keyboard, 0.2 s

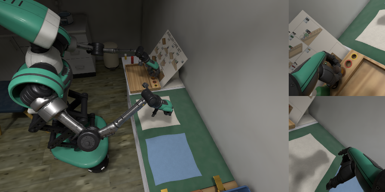R 142 730 499, 1 100 -1, 95 0 33, 72, tips 15 -12 123, 15 105 124, 6 44 75, -10 40 66, -22 39 60. L 109 796 896, 5 100 1, -99 5 12, 18, tips 15 -29 124, 24 -61 125, 6 -63 125, -10 -43 56, -22 -41 51. Base. Camera 863, 4 76 65, 100 -5 0

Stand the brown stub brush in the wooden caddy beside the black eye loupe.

R> x1 L> x15 thumb -1 9 3 index 1 -3 1 middle 0 -5 2
